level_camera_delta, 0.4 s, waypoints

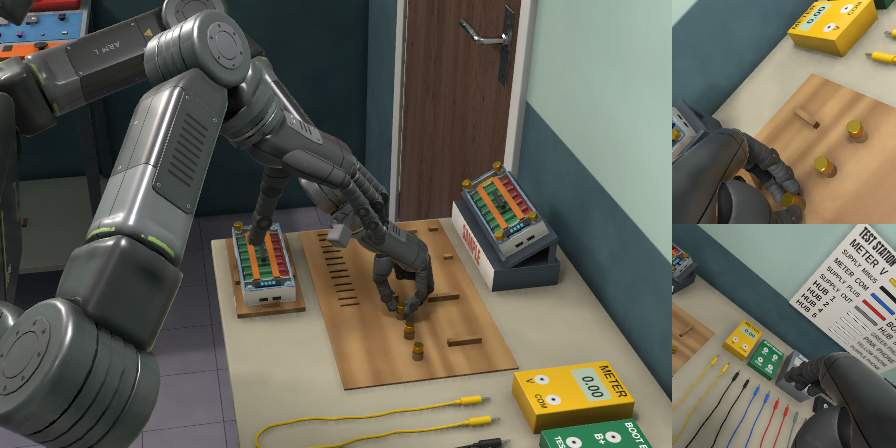R -19 499 810, 0 100 0, 98 0 19, 96, tips 15 -12 123, 21 106 124, 4 106 125, -13 107 122, -28 104 102. L 100 831 1138, 0 100 0, -100 0 8, 8, tips 15 -36 124, 24 -58 125, 6 -59 125, -10 -40 65, -22 -40 59. Base. Camera 856, 0 52 85, 100 0 0

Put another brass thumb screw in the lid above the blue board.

R500500500 L500489500500500500492t501487496i499507498m500506497r500500496l501500497 B500500500
